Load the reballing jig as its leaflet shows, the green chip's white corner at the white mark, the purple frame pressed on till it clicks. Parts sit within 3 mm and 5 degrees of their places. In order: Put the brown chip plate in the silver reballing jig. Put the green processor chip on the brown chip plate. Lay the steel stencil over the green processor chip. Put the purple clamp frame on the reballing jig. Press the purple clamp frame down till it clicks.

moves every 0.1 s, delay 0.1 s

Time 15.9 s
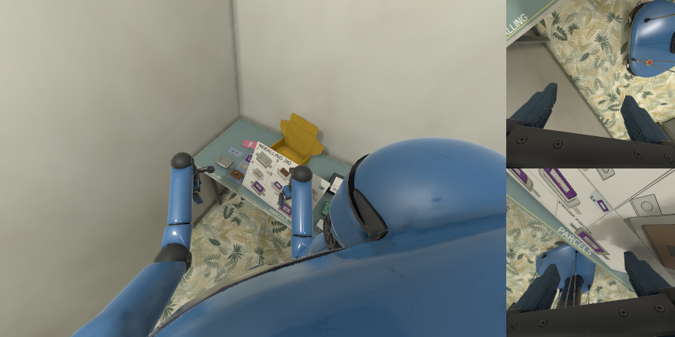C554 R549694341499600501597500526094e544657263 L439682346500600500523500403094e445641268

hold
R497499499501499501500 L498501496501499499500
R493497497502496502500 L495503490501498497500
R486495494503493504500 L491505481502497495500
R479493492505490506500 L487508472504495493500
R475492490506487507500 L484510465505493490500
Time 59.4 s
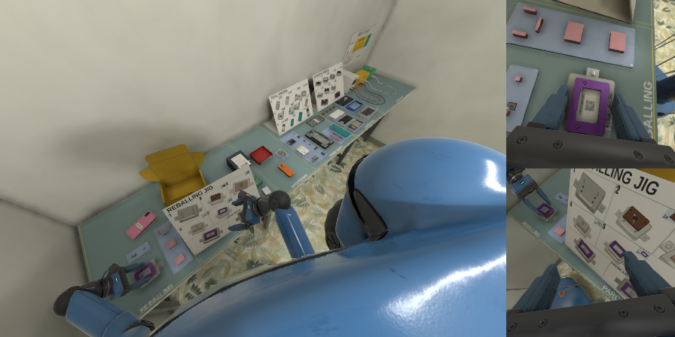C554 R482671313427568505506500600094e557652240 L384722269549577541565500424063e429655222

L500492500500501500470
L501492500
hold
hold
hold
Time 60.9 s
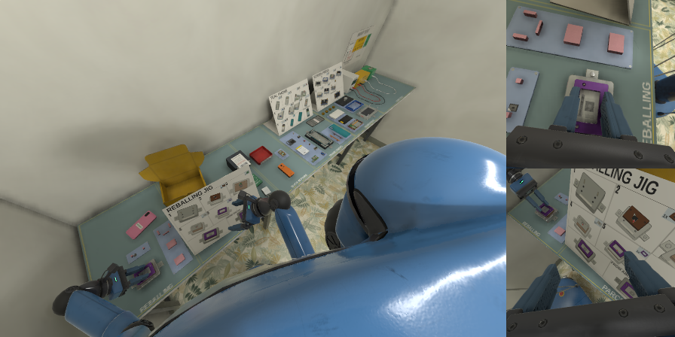C554 R481671313427568505506500600094e556652241 L383721270550576541564500423033e427654223

L500510500
hold
hold
L500509500
L500502500
L500495500499499501540
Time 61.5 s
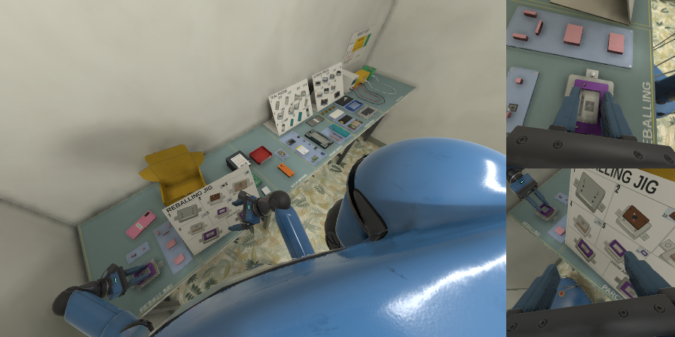C554 R481671313427568505506500600094e556652241 L383721270550576542564500423033e427654223

L500486501500495501540
L501479500500490500540
L504477499500487500540
L505478498500487500540
L505480497500486500540
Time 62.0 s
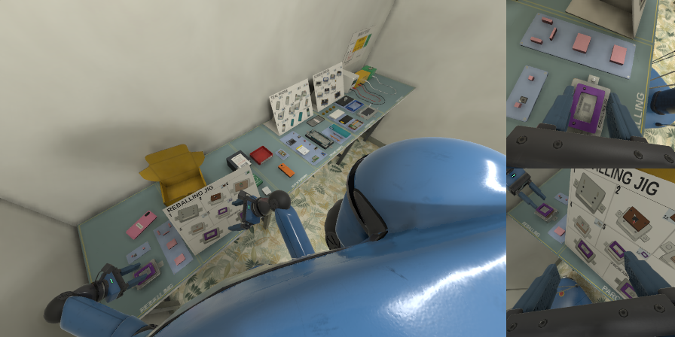C554 R482671313427568505506500600094e557652241 L385712269542577548575500434056e435656220

L505482496500486500531
L506483495501487500500
L507484495501488500500
L506488496500490499500
L504492498500493499500
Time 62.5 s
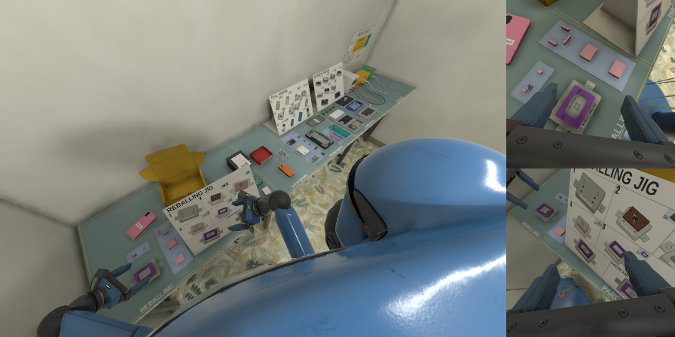C554 R482671313427568505506500600094e557652240 L388702267529577557589500455094e449657216

L502496499500497500500
hold
hold
hold
hold
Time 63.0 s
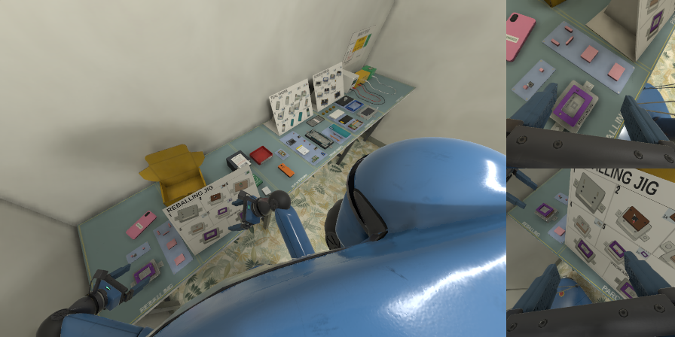C554 R482671313427568505506500600094e557652240 L389701266526577559591500459094e452657216

hold
hold
hold
hold
hold
hold
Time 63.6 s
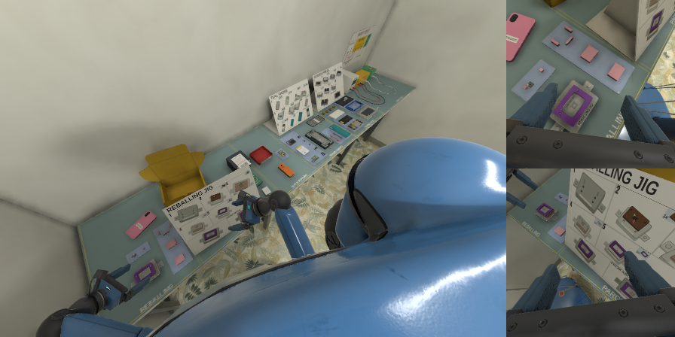C554 R482671313427568505506500600094e557652240 L389701266526577559591500459094e451657216

hold
hold
hold
hold
hold
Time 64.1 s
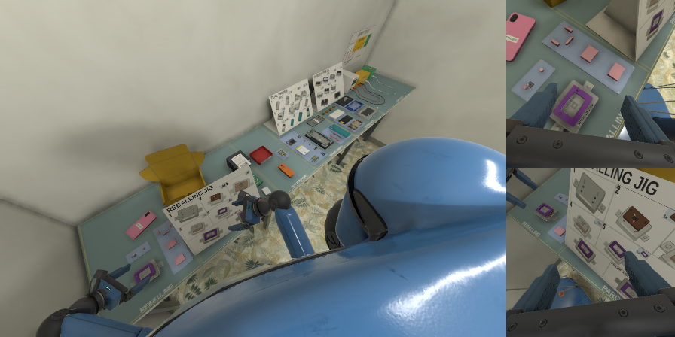C554 R482671313427568505506500600094e557652241 L389701266526577559591500459094e451657216

done
